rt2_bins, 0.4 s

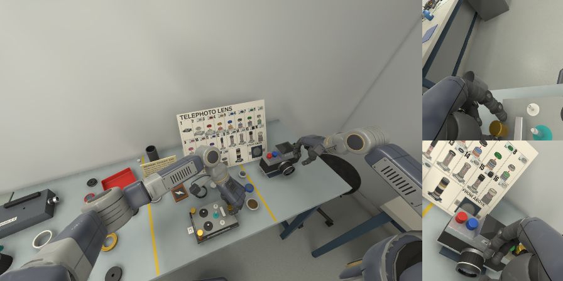R 484 -399 191, 0 0 -100, 99 17 0, 21, tips 14 29 124, 23 64 125, 7 65 125, -10 40 66, -21 39 60. L 375 -112 75, 0 0 -100, 68 74 0, 3, tips 1 -33 125, 29 -57 126, 6 -45 71, -10 -42 63, -21 -40 57. Base. Camera 114 -11 702, 70 -8 -71, -11 -99 0

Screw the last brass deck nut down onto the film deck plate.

0 128 128 128 128 128 128 199 128 128 128 128 128 128 128 128 128 128 128 128 128 128 128 128 128 128 128 128 128 216 141 133 128 116 123 128 128 128 128 128 128 128 128 128 128 128 128 128
